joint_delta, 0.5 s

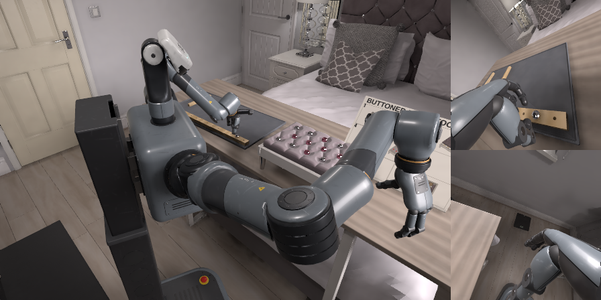R joints 102 100 -90 111 101 -96 120, 514 -393 244, 2 45 -89, 0 -89 -45, 96, tips 17 -13 122, 29 102 125, 6 107 124, -18 107 121. L joints 106 105 -135 143 43 -79 130, 433 382 62, 1 1 -100, -46 -89 -1, 15, tips 17 -25 107, 26 -68 109, 6 -44 74, -13 -40 66. Torso joints 622. Base. Camera -55 -713 767, 31 77 -56, 92 -38 -2

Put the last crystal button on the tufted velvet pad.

R500499500500500500500500t500500500i501503498m500500500r500500500 L489495497497490507508501t500501500i500501500m500500500r500500500 B500500500
